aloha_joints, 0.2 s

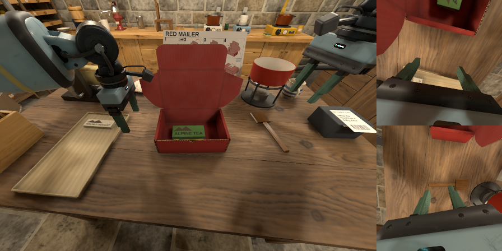R joints 149 54 -92 92 -68 103 -68, 518 -306 211, -1 14 -99, 94 35 4, 44. L joints 139 39 -94 99 -77 94 -30, 526 188 112, -1 0 -100, -100 0 1, 90. Torso joints 308. Base. Head 0 46. Camera 225 0 389, 69 0 -72, 0 -100 0
[2.427, 0.680, -1.649, 1.724, -1.341, 1.634, -0.528, 0.82, 2.592, 0.938, -1.597, 1.609, -1.178, 1.794, -1.186, 0.40, 0.308, 0.000, 0.000, 0.000, 0.002, 0.805]

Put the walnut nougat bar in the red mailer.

[2.415, 0.769, -1.658, 1.665, -1.375, 1.658, -0.701, 0.86, 2.590, 0.937, -1.599, 1.609, -1.180, 1.793, -1.186, 0.40, 0.309, 0.000, 0.000, 0.000, 0.004, 0.807]
